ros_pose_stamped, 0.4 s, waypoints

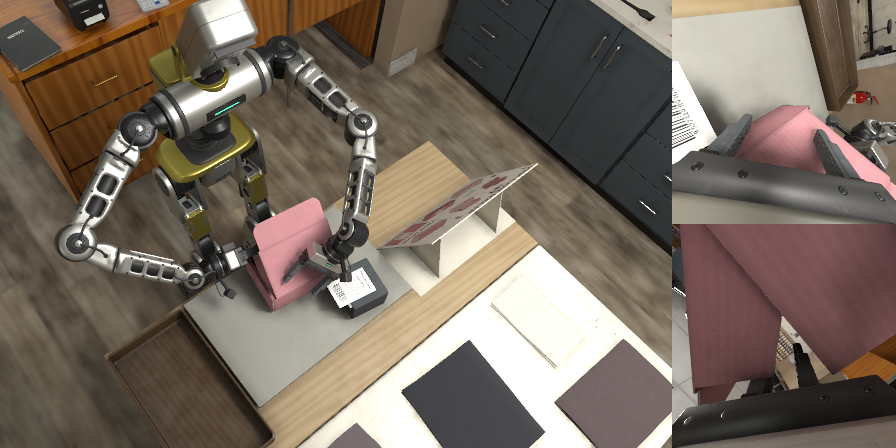R 384 -85 128, 18 98 -6, -46 3 -89, 25. L 526 -71 111, -9 -68 -72, -58 -56 60, 86. Base. Camera 995 -516 1546, -33 38 -86, 64 76 9
right_pose: {position: {x: 0.3841, y: -0.0850, z: 0.1284}, orientation: {x: -0.688, y: 0.234, z: 0.099, w: 0.679}}
right_gripper: {position: 0.0255}
left_pose: {position: {x: 0.5261, y: -0.0712, z: 0.1114}, orientation: {x: 0.879, y: -0.298, z: 0.072, w: 0.364}}
left_gripper: {position: 0.0861}
base: {forward: 0.0000, left: 0.0000, turn_left: 0.000}

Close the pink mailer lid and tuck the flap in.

right_pose: {position: {x: 0.3750, y: -0.0862, z: 0.0949}, orientation: {x: -0.681, y: 0.272, z: 0.138, w: 0.666}}
right_gripper: {position: 0.0258}
left_pose: {position: {x: 0.5139, y: -0.0650, z: 0.1030}, orientation: {x: 0.833, y: -0.413, z: 0.113, w: 0.350}}
base: {forward: 0.0002, left: 0.0000, turn_left: 0.000}
